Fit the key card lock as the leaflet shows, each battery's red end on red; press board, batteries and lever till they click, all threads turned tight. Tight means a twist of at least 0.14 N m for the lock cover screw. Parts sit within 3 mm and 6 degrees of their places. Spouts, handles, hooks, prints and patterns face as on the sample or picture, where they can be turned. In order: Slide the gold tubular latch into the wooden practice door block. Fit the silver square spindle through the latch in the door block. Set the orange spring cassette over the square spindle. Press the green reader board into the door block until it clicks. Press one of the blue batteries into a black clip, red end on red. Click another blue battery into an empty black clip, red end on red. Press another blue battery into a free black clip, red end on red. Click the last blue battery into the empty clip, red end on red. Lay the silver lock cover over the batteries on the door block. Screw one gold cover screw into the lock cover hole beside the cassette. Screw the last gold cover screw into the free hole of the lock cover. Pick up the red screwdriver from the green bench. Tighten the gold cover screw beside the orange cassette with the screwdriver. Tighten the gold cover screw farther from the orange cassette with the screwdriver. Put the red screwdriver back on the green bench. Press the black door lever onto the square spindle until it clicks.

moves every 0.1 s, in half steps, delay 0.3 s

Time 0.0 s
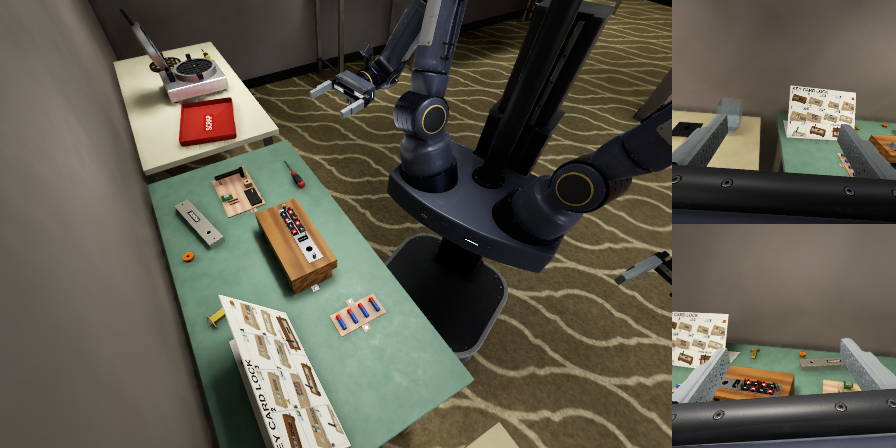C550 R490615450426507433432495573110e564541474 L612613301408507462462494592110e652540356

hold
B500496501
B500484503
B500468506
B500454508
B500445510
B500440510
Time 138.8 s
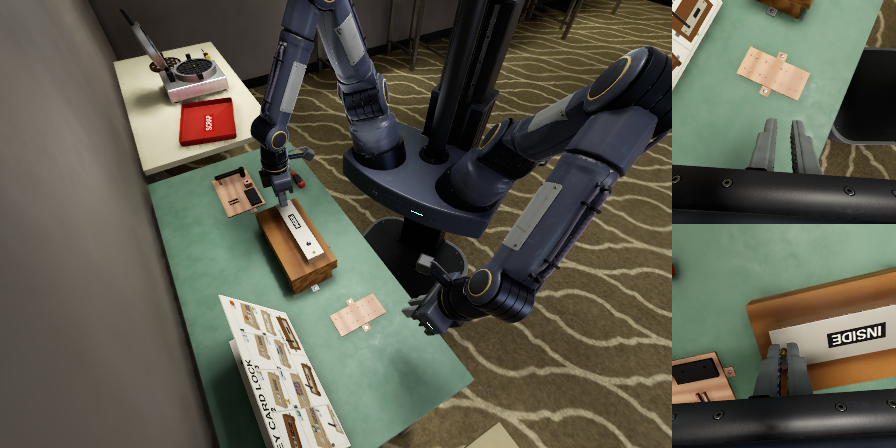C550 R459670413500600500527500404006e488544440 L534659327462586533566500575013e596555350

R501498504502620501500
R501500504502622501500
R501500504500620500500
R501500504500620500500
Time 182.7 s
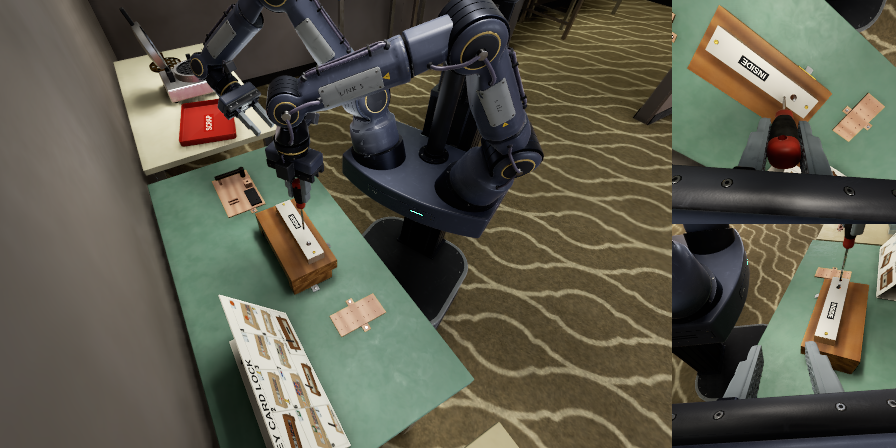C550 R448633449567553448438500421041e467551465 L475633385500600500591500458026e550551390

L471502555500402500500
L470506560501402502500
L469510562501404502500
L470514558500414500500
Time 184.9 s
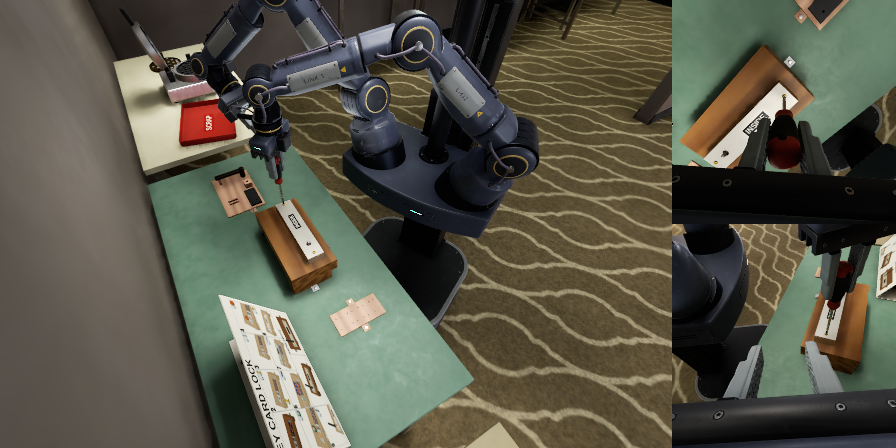C550 R448633449567553448438500421041e467550465 L459642413500600500537500593026e535564417

L504508501500514500500
L504508501500540500500
L504508501500562500500
L502508501500570500500
L502508501500570500500
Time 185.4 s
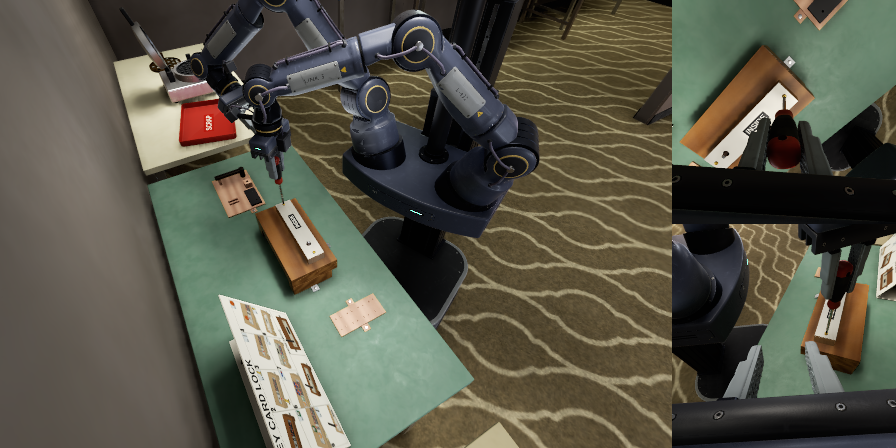C550 R448633449567553448438500421041e467551465 L459642413500600500540500592026e535563417

L504508501500570500500
L504508501500572500500
L504508499500572500500
L504508499500572500500
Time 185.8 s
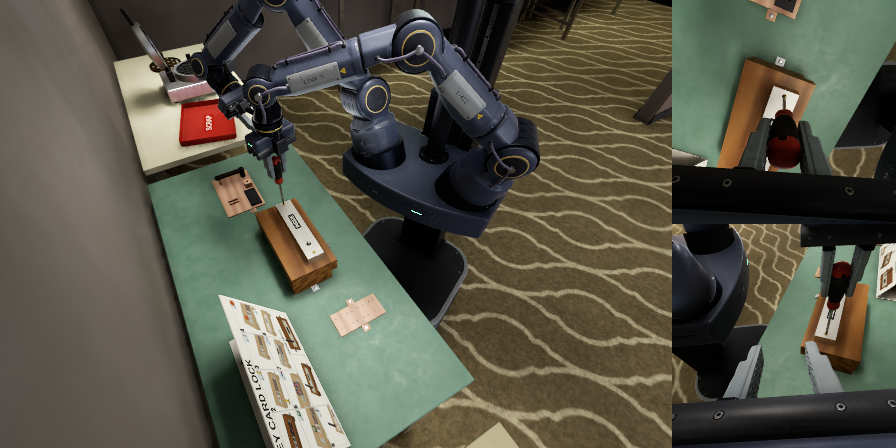C550 R448633449567553448438500421041e467551465 L459642413500600500576501565026e535563414

L504508499500572500500
L504508501500572500500
L504508499500572500500
L504508501500572500500
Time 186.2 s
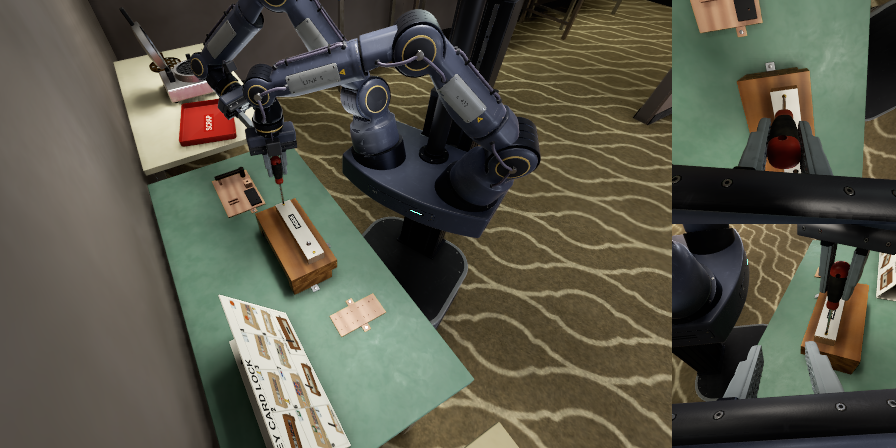C550 R448633449567553448438500421041e467551465 L459642414499600500598501521026e535562410

L504508499500572500500
L504506499500572500500
L504506499500570500500
L504506499500570500500
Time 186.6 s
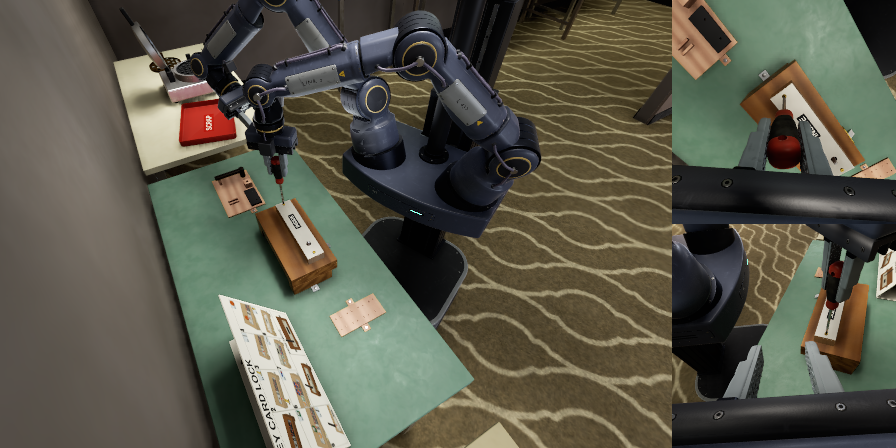C550 R448633449567553448438500421041e467551465 L459642414499600500596501471026e535562407

L504506499500572500500
L504506499500572500500
L504506499500572500500
L504506499500572500500
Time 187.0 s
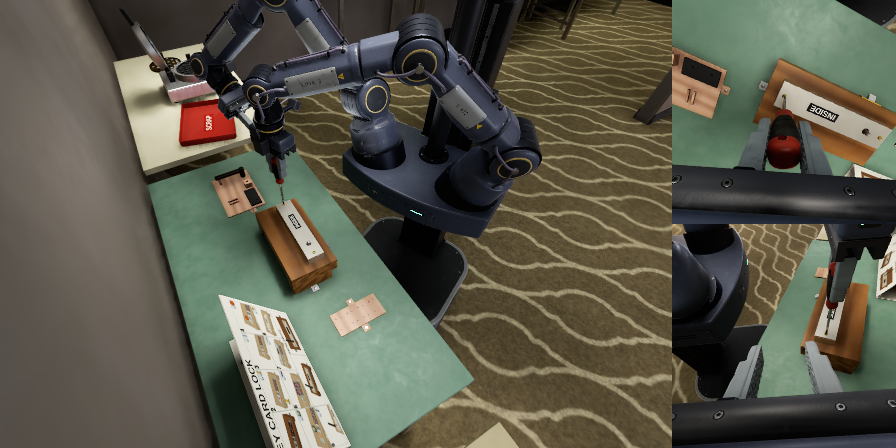C550 R448633449567553448438500421041e467551465 L459642414499600500570500429026e535563403

L504506499500572500500
L504504499500572500500
L502504499500572500500
L502506499500572500500
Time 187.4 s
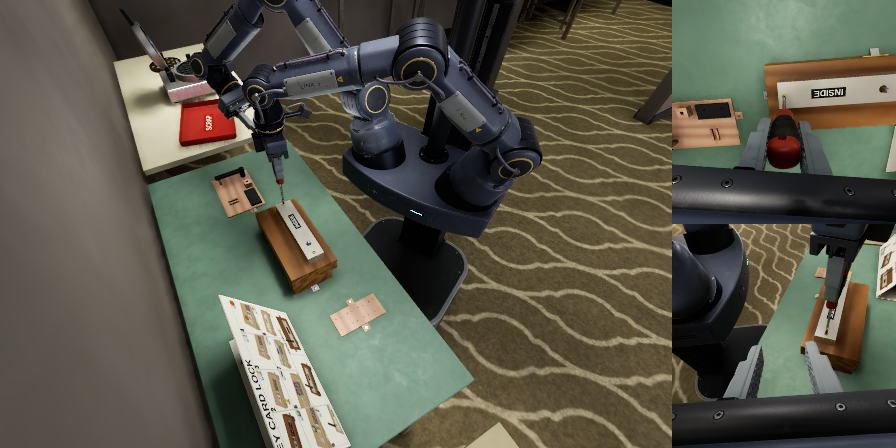C550 R448633449567553448438500421041e467551465 L459642413500600500534500406026e534563399

L504506499500570500500
L504504499500572500500
L504504499500572500500
L502504499500572500500
